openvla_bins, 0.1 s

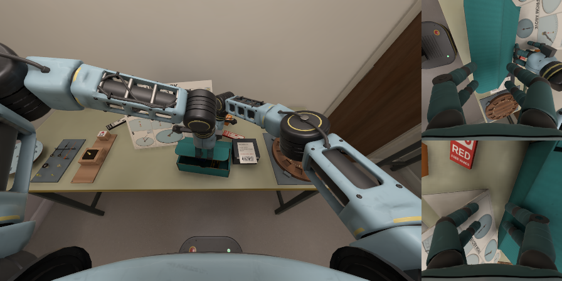R 6 -36 739, -21 51 83, 1 85 -52, 42, tips 19 -29 131, 19 29 132, -19 28 131, -19 -29 131. L -11 16 505, 4 34 94, 14 -93 34, 48, tips 18 32 131, 19 -32 131, -19 -33 131, -19 32 131. Base. Head 0 52. Camera 1462, 0 -61 -79

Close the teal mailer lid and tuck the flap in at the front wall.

128 128 128 128 128 128 133 128 128 128 128 128 128 128 128 128 128 128 128 128 128 128 128 128 128 108 128 128 128 128 128 128 128 128 128 128 128 128 128 128 128 128 128
